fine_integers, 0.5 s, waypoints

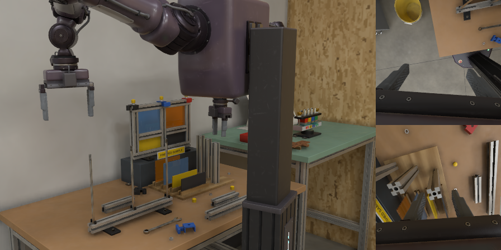R 310 -532 966, 0 5 -100, -91 42 2, 50. L 363 304 1169, -1 0 -100, -50 -87 0, 110. Base. Camera -467 1083 1344, 49 -85 -19, -86 -50 -1
30993,-53195,96649,-16795,26189,709,4982,36283,30395,116919,-30335,8150,129,11000,0,0,0

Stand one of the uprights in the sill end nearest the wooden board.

32080,-52377,95268,-18905,25101,90,4982,36261,30409,116923,-30346,8152,118,11000,8,5,2
